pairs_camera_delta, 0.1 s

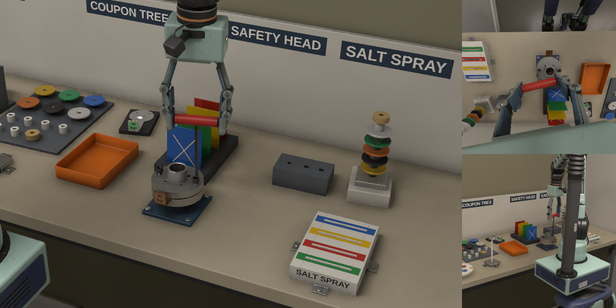R -59 -59 1216, -3 85 52, -99 -9 10, 78. Base. Camera 775, 3 -86 -52

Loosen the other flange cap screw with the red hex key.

rotation rx=-0.5 ry=+24.7 rz=+15.2 grip=-10 | base forward=+0 left=+0 turn_left=+0.0
